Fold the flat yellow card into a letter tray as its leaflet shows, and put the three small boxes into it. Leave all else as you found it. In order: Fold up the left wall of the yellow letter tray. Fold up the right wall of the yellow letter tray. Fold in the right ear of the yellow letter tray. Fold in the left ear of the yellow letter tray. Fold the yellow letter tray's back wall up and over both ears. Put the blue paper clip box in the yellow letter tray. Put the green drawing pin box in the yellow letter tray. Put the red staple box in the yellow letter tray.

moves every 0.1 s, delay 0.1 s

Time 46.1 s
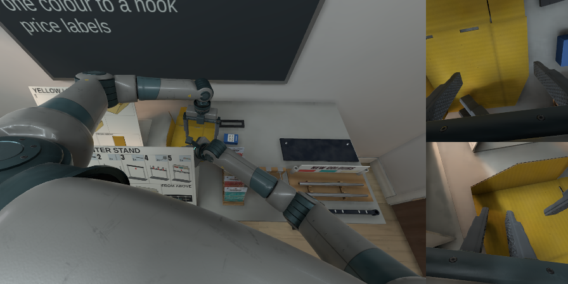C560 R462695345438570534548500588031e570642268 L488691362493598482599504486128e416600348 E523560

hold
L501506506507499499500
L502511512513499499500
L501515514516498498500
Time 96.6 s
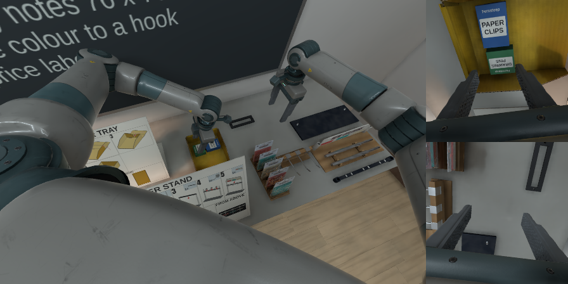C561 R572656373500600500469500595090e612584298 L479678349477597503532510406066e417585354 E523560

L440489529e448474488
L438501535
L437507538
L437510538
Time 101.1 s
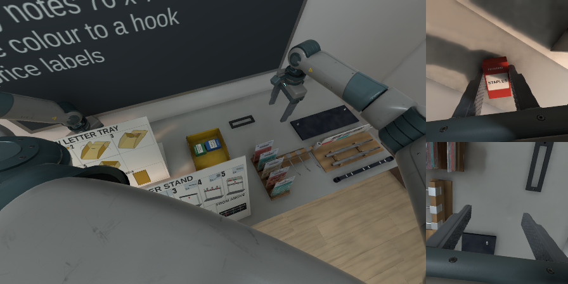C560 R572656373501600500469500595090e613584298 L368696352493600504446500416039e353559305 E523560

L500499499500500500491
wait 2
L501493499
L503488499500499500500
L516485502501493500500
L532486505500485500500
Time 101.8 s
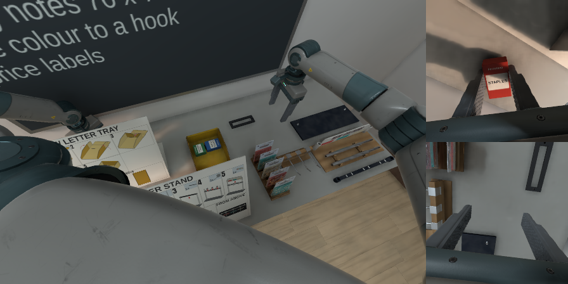C561 R572656373501600500469501595090e613584298 L369694352493600504448500415039e352558304 E523560

L550487510500479500500
L562488514500476500500
L568487516500475500500
L571487517500474500500e521514534
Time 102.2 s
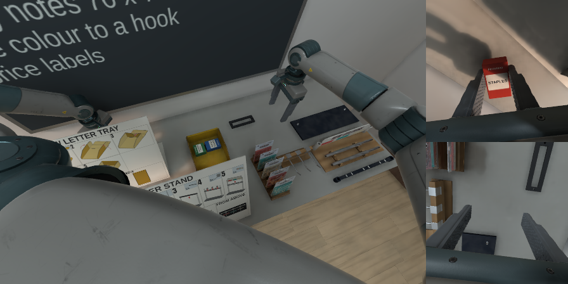C561 R572656373501600500469501595090e613584298 L388690357492600502472500404039e355560309 E523560

L571487517500474500500e524513537
L572487517500474500500
L572487517500475500500
L572487518500475500500
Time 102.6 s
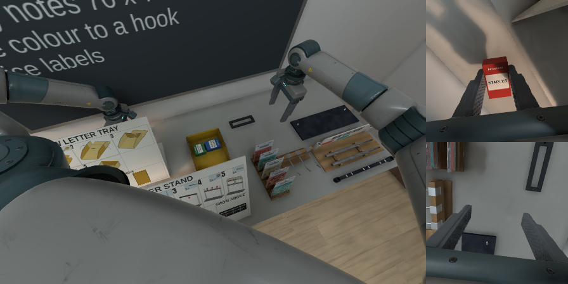C561 R572656373501600500469501595090e613584298 L407687362492600500497500400039e363565320 E523560

L572487518501475500500
L572487517501475500500
L573487514500478500500
L573486509500483501500e545512540
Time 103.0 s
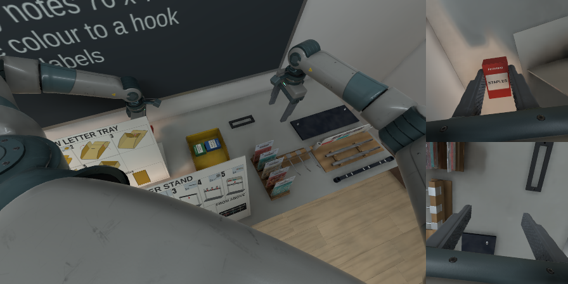C561 R572656373501600500469501595090e613584298 L432683368492600498525500403039e373569332 E523560

L573484502
L573481496
L572480488500498500500
L571479483
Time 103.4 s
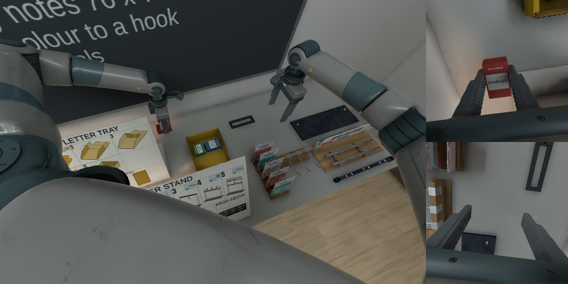C561 R572656373501600500469501595090e613584298 L451679367491600497531500405039e386573342 E523560

L569480477e545508527
L568484473e549508527
L566490466e550512524
L563497460e551515521
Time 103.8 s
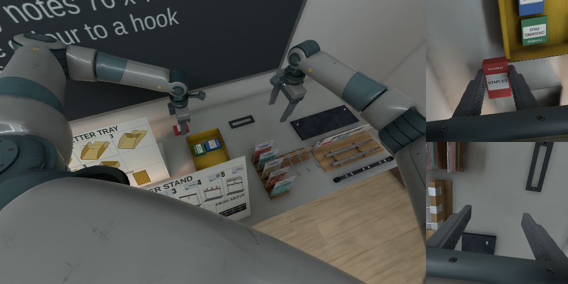C561 R572656373501600500469501595090e613584298 L472674360492600497532500405039e400575350 E523560

L558506454e551521517
L554514450e551526513
L549522448e551532508
L546527449e551535504
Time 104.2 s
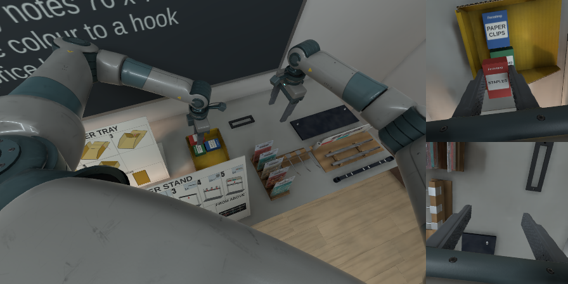C561 R572656373501600500469500595090e612584298 L491678344491600497532500405039e416582355 E523560

L540529454e547534500
L534527460e540531498
L523519473e527522497
L513510484e515512498
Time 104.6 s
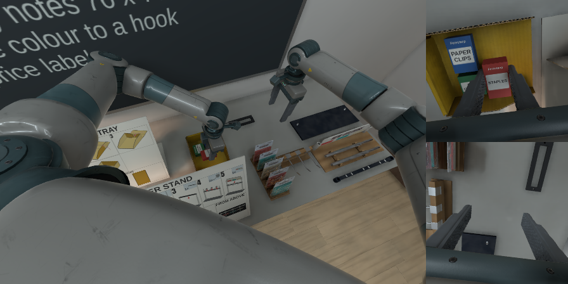C561 R572656373501600500469500595090e612584298 L500686333491600497532500405039e428592355 E523560

hold
hold
hold
hold
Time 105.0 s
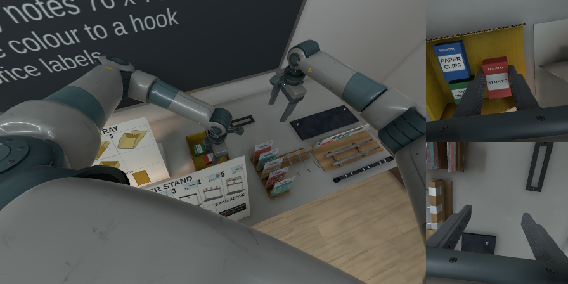C561 R572656373501600500469500595090e612584298 L502687332492600497532500405039e430593354 E523560

L500508499
L500517499
L500522499
L500521499501500500500
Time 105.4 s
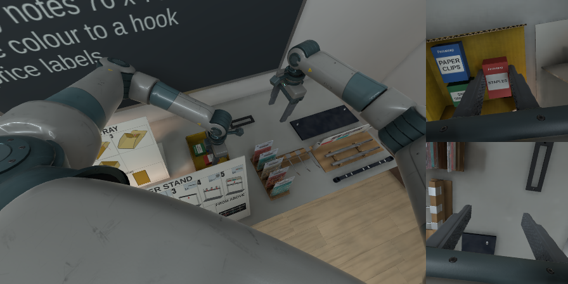C561 R572656373501600500469500595090e612584298 L502692332492600496532499405039e430595353 E523560

L500515499
L500509499
L500505499
L500502499500500500516
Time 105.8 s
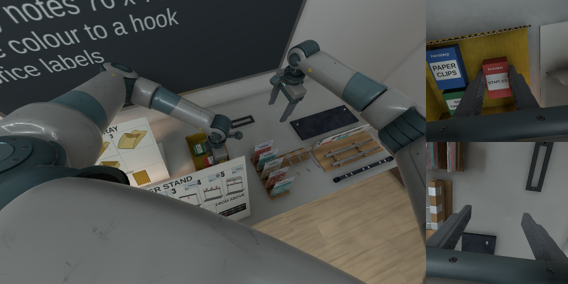C561 R572656373501600500469500595090e612584298 L502696332492600497532500405044e431598352 E523560

hold
hold
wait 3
L500484499
L500468499500500500505
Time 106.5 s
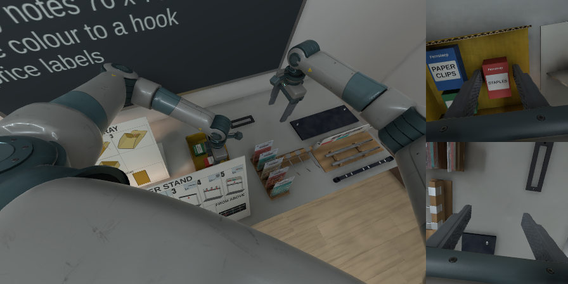C561 R572656373501600500469500595090e612584298 L502695332492600497532500405055e431598352 E523560

L499451500
L497443500500500500514e493469512
L495439501e491464513
L492438502500500500517
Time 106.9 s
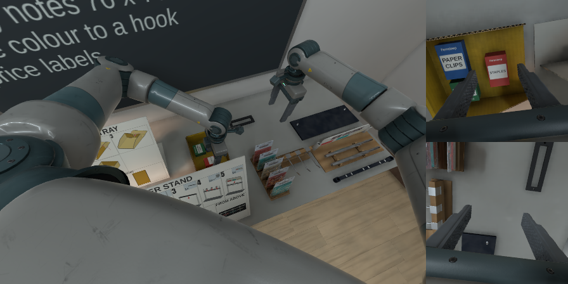C561 R572656373501600500469500595090e612584298 L501682332492600497532500405073e428589356 E523560

L489438504
L487441505
L489457503
L493475501
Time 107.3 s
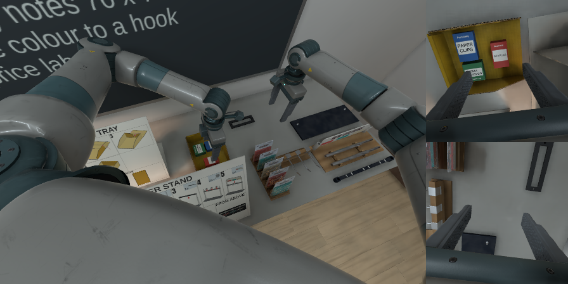C561 R572656373501600500469500595090e612584298 L498661334493600498532500405090e423578358 E523560

hold
hold
hold
hold
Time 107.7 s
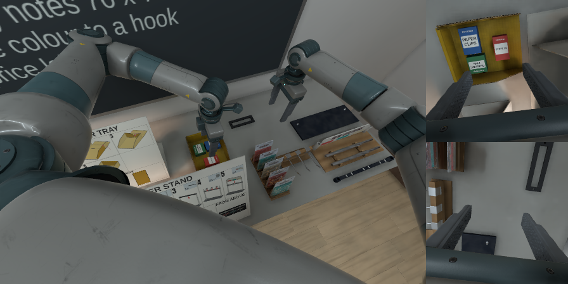C561 R572656373501600500469500595090e612584298 L497659334492600497532500405090e422577358 E523560

hold
hold
hold
hold
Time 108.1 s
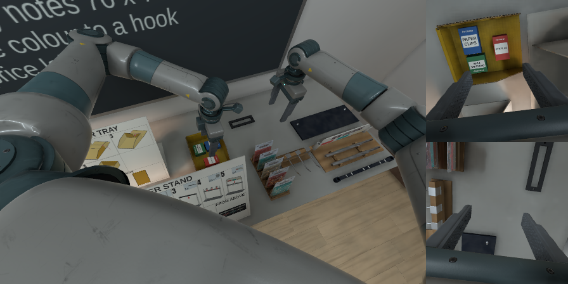C561 R572656373501600500469500595090e612584298 L497659334492600497532500405090e422577358 E523560

hold
hold
hold
hold
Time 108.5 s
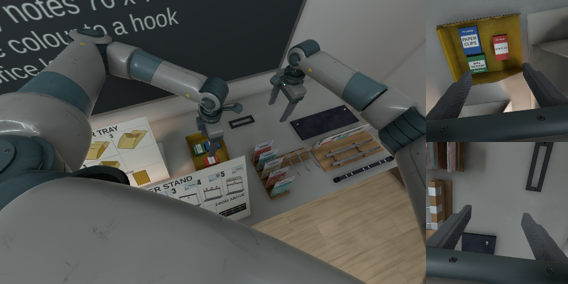C561 R572656373501600500469500595090e612584298 L497659334492600497532500405090e422577358 E523560

done
